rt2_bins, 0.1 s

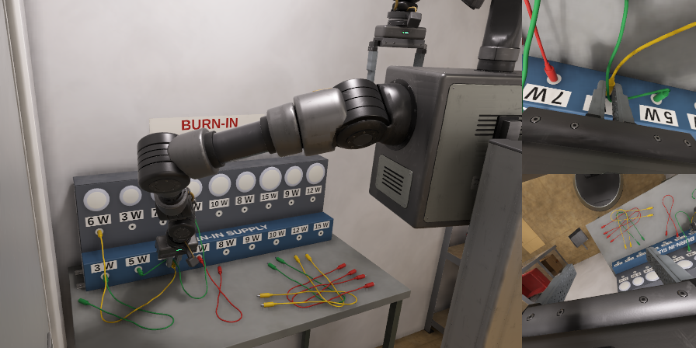R 313 49 634, 0 0 -100, 0 100 0, 110. L 491 584 62, 49 11 -87, -23 97 0, 12. Base. Camera -602 601 712, 92 -23 -32, -23 -97 5

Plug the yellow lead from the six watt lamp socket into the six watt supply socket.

0 128 128 128 128 128 128 0 128 128 126 128 128 128 255 128 128 128
